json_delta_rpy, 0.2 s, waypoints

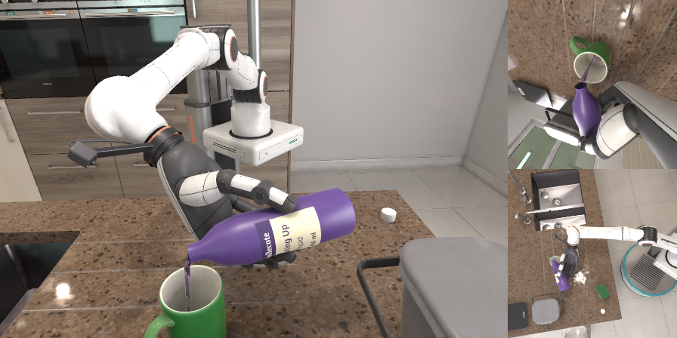R 677 -570 1067, 95 31 4, 3 5 -100, 53, tips 23 26 177, 29 100 178, 5 102 178, -18 93 172, -40 96 155. Camera 879 -822 1310, -63 64 -44, 72 69 -2

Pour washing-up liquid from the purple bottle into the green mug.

{"arm": {"position": {"x": -0.1, "y": 0.4, "z": -0.2}, "rotation": {"roll": -0.1, "pitch": 0.0, "yaw": 0.0}, "grip": 0.29, "thumb": {"thumb_x": 0.0, "thumb_y": 20.5, "thumb_z": -3.9}, "index": {"index_x": -0.5, "index_y": -12.5, "index_z": -2.8}, "middle": {"middle_x": 0.5, "middle_y": -8.0, "middle_z": -2.0}, "ring": {"ring_x": 0.2, "ring_y": -2.0, "ring_z": -0.5}, "little": {"little_x": 0.1, "little_y": 0.7, "little_z": 0.0}}}
